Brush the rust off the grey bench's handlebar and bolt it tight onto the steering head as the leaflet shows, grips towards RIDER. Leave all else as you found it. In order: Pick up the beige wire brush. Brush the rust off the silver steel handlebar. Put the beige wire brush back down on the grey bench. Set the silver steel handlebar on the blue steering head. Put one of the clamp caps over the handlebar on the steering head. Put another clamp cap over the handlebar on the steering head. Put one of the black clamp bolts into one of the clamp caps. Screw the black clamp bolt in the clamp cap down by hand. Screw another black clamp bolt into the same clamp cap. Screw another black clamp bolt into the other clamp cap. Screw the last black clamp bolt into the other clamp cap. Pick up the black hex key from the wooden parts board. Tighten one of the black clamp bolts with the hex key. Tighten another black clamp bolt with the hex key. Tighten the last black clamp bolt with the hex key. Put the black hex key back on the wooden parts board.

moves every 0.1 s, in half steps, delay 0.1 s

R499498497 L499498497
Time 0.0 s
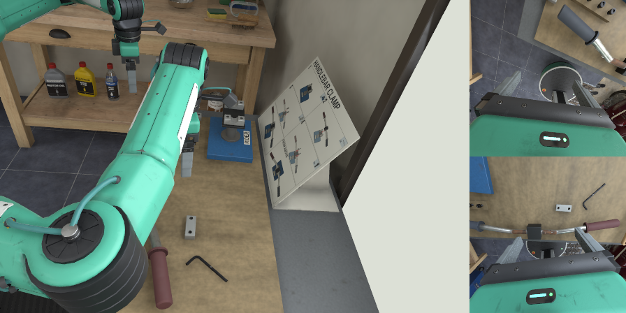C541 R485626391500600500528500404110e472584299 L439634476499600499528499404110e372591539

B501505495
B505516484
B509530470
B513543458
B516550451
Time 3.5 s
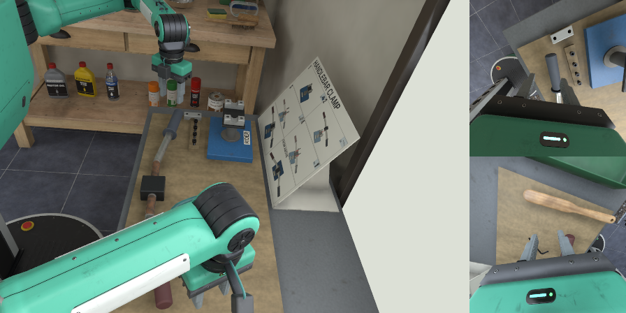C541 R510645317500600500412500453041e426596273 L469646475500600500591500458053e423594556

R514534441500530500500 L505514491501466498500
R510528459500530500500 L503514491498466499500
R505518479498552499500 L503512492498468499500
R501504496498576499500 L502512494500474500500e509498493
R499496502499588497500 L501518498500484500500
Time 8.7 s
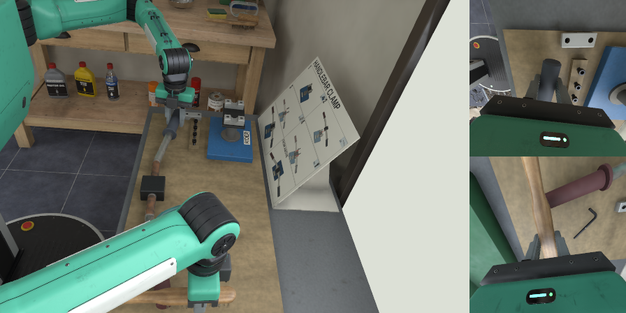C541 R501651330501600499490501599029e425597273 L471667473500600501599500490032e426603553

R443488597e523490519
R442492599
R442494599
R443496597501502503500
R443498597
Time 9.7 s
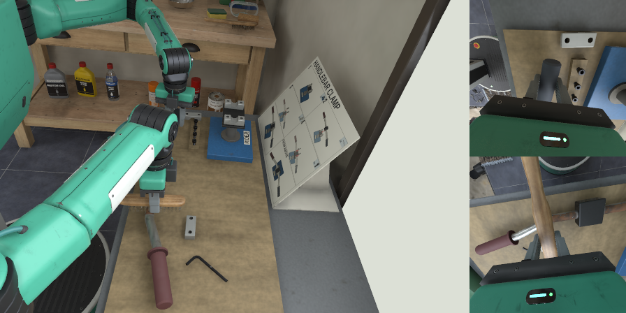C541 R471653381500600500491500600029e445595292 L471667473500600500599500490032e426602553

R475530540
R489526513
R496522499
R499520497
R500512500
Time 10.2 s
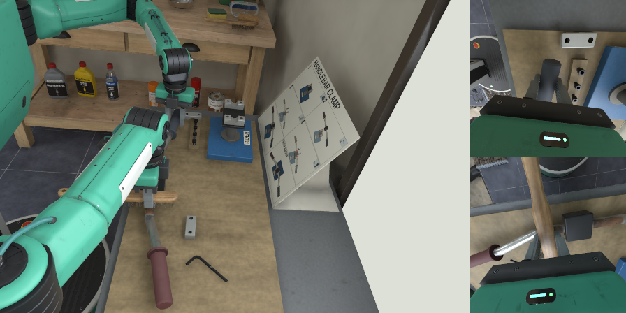C541 R468660386500600500491500600029e448599296 L471667473500600501599500490032e426602553

hold
hold
hold
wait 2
R503504486
R505504474
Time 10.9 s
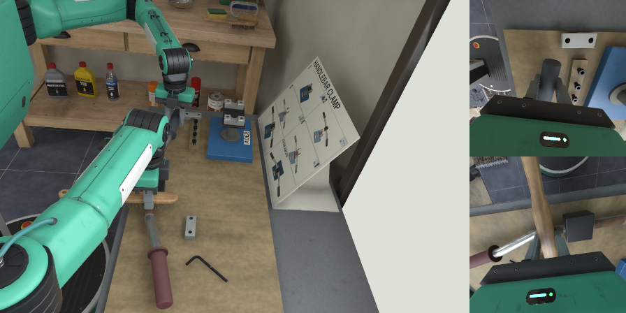C541 R469660386500600500491500600029e447599295 L471667473500600501599500490032e426602553

R489504482
R473504503
R472504531
R486504546
R508504543
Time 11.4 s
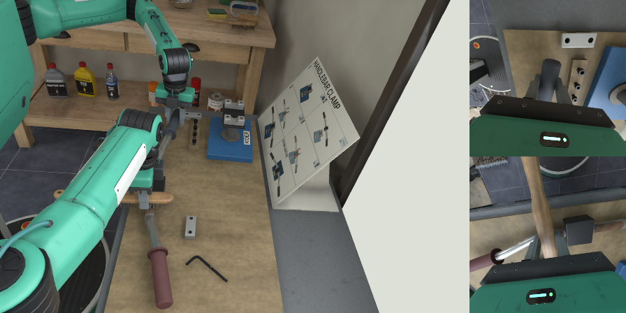C541 R465660389501600500491500600029e449599297 L471667473500600501599500490032e426602553

R527504526
R532504494
R528504467
R509504455
R486504455
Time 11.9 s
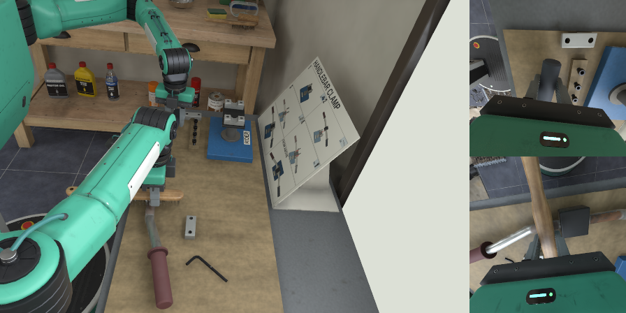C541 R472660387500600500491500600029e448600296 L471667473500600501599500490032e426602553

R469504474
R461504501
R469504527
R484504545e529498540
R508504543
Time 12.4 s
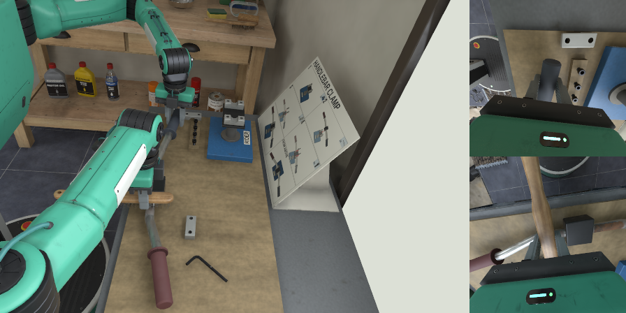C541 R465660389500600500491500600029e449599297 L471667473500600501599500490032e426602553

R527504526500500500500
R534504495
R528504467
R508504452
R486504455
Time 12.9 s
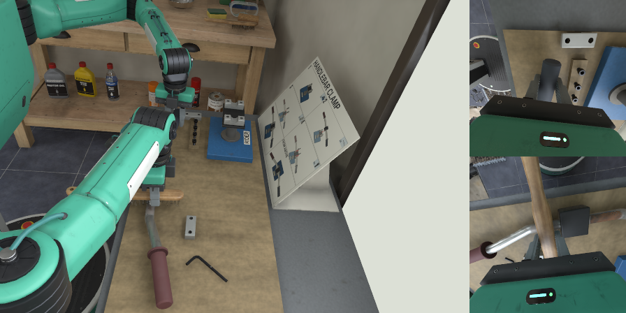C541 R472660387500600500491500600029e448599296 L471667473500600501599500490032e426602553

R469504474
R461504501
R469504527499500502500
R486504546
R508502543
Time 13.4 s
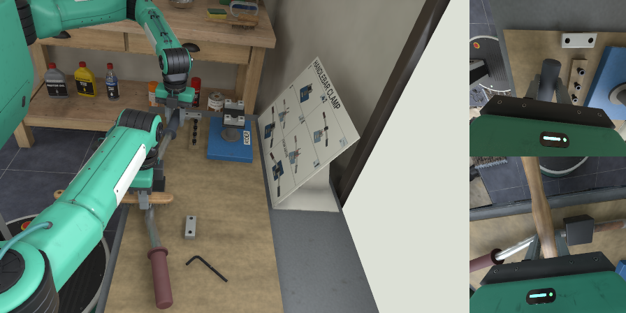C541 R465660389501600500491500600029e449600297 L471667473500600501599500490032e426602553

R527504526
R532504494
R528504467e488496479
R508504454
R487504453
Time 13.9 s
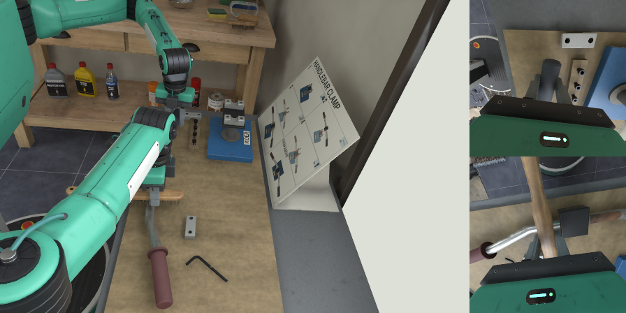C541 R472660387500600501491499600029e448599296 L471667473500600501599500490032e426602553

R469504474
R461504501
R469504527
R487504544
R506502542
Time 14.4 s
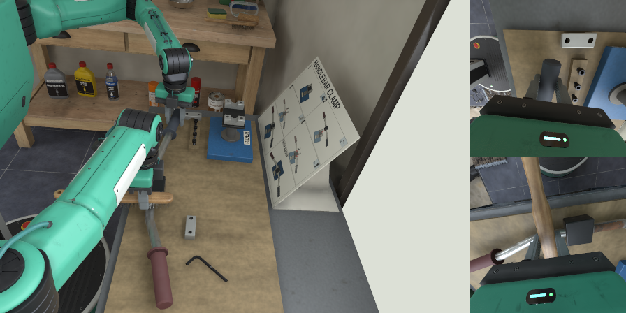C541 R465660389501600500491500600029e449599297 L471667473500600501599500490032e426602553

R521504526
R517504493
R504500470
R496478480
R495458509
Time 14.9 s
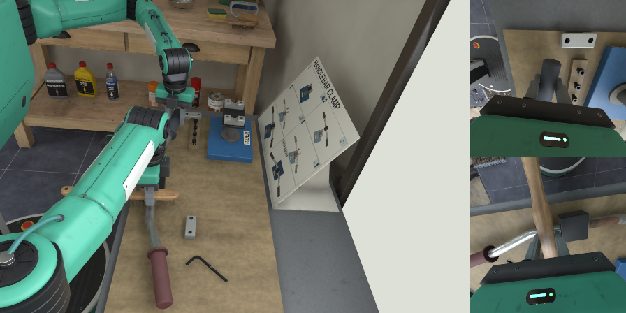C541 R468659388500600501491499600029e449599297 L471667473500600501599500490032e425602553

R493464551e528474548
R491484581e542484574
R490496596
R489498593
R487498585
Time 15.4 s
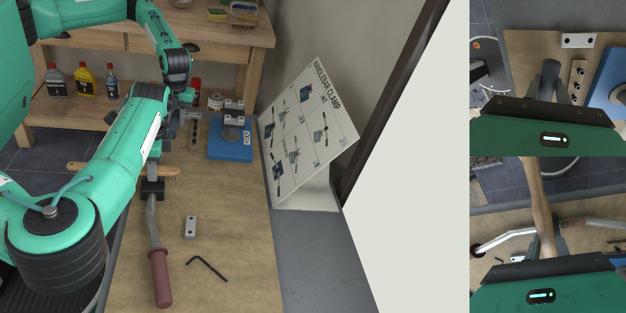C541 R467655409500600500491500600029e458596316 L471667473500600500599500489032e426602553

R490500573
R494510549
R495520526
R497526508
R497526501
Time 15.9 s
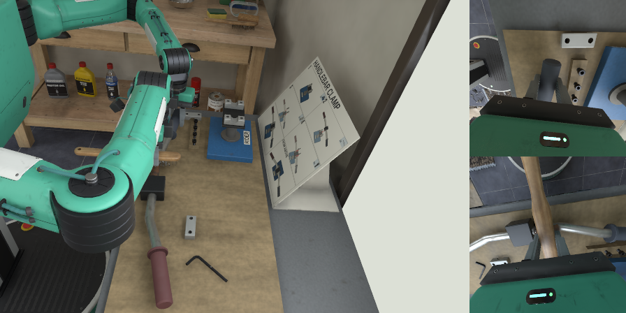C541 R465659421500600500491500600029e462598327 L471667473500600501599500490032e426602553

R498516499
hold
hold
R499504516
R498502531
R483502517
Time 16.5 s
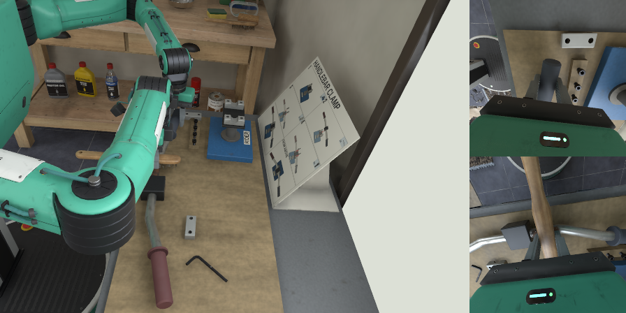C541 R465660423500600500491500600029e463599331 L471667473500600500599500490032e426602553

R472502490
R479502463
R497502448
R517502457
R531502479
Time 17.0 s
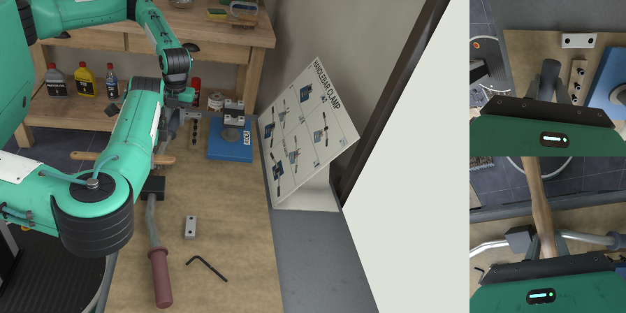C541 R463660418501600501491499600029e461600323 L471667473500600501599500490032e426602553

R531502509
R522502535
R499502544
R478502539
R465502515e504496518
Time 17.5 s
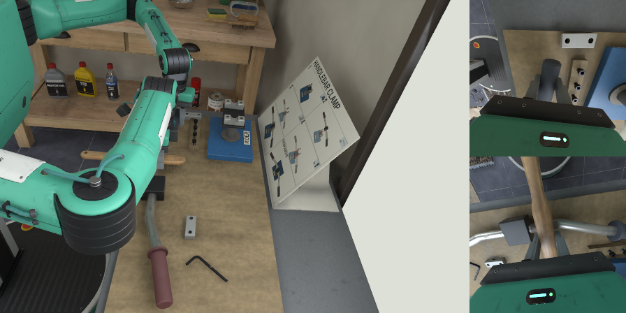C541 R467660423500600500491500600029e463600331 L471667473500600500599500490032e426602553

R462502489
R475502464
R496502450
R519502458
R533502478
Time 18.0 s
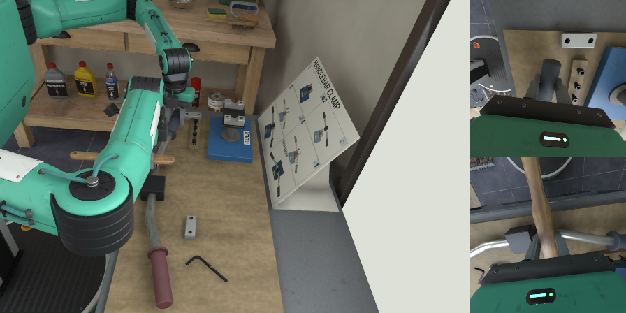C541 R463660418501600501491499600029e461599323 L471667473500600501599500490032e426602553

R531502509
R520502534
R499502544
R478502539
R465502515
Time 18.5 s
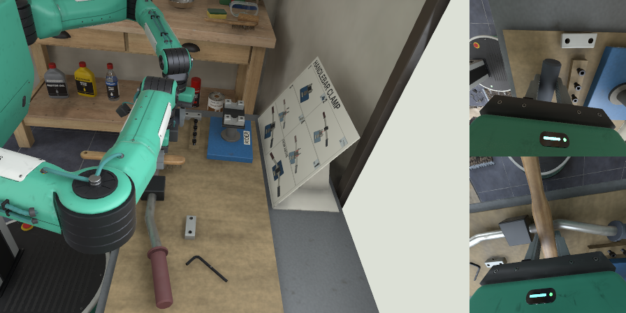C541 R467660423500600500491500600029e463599331 L471667473500600500599500490032e426602553

R463502489
R476502464
R494502449
R517502457
R531502477
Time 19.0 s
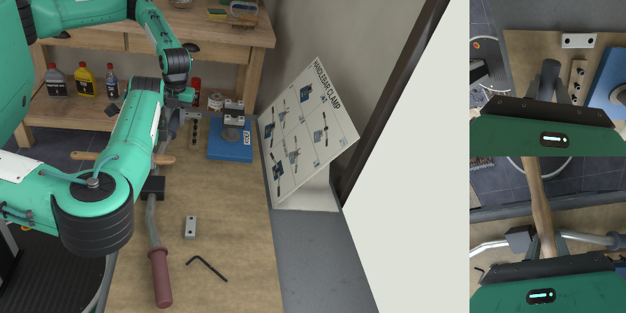C541 R463660418501600501491499600029e461599323 L471667473500600501599500490032e426602553

R533502509
R522502535
R499502544
R478502539
R465502515
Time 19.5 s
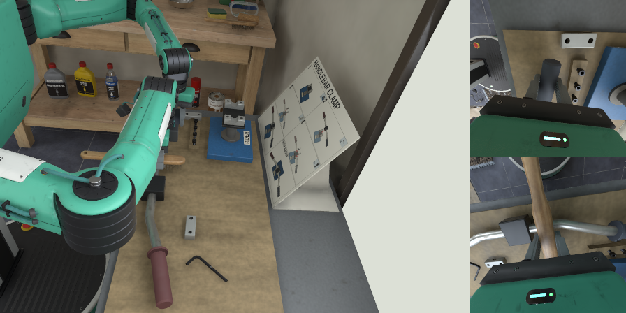C541 R468660423500600500491500600029e463600331 L471667473500600500599500490032e426602553

R462502489
R475502464e493498466
R494502449e488496456
R517502457
R527502478
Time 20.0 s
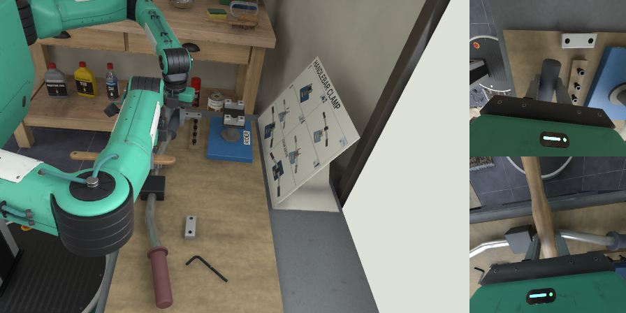C541 R463660418501600501491499600029e461599323 L471667473500600500599500490032e426602553

R516502508
R498502529
R493502525
hold
hold
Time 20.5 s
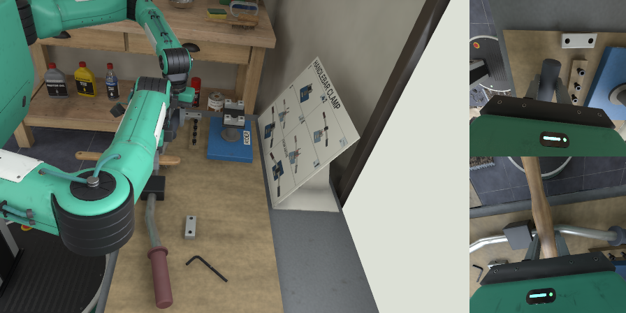C541 R465660421500600500491500600029e462599327 L471667473500600500599500490032e426602553

hold
R497484497
R501464492
R512456464
R526462433
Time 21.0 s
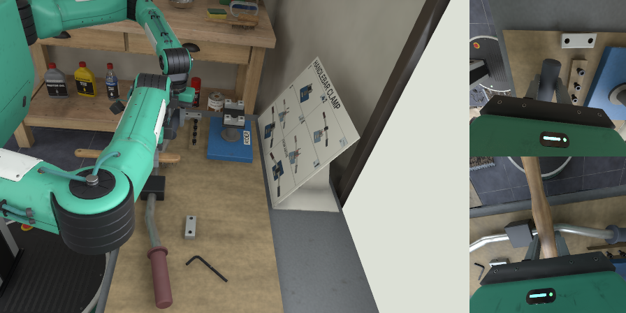C541 R466656419500600500491500600029e461596324 L471667473500600500599500489032e426602553

R535472411
R540480404
R540486404
R540490404
R539494401498498499500e459496431
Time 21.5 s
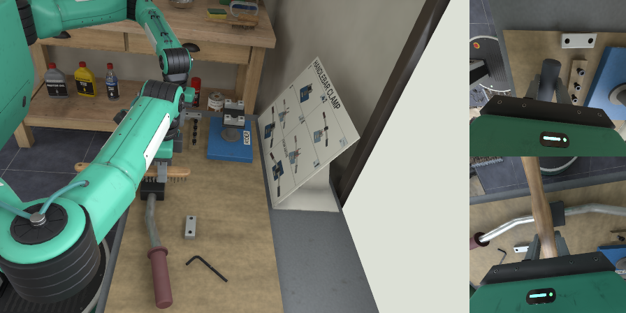C541 R476650395500600501491499600029e452595302 L471667473500600500599500490032e426602553

R539496399e457496434
R541496402e457498441
R540498404
R540498404
R541498402
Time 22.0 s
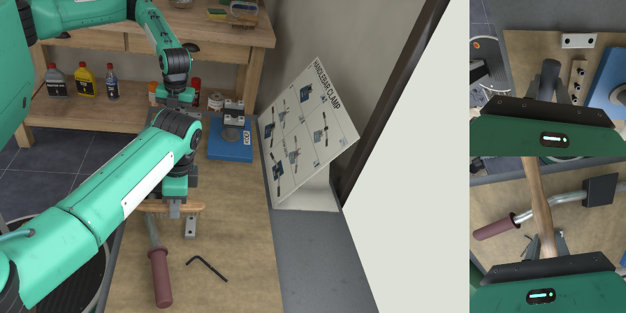C541 R488650368500600500490500600029e439595285 L471667473500600501599500490032e426603553

R540502404
R541504402
R540504404
R538506403e472498476
R538508403500498500500
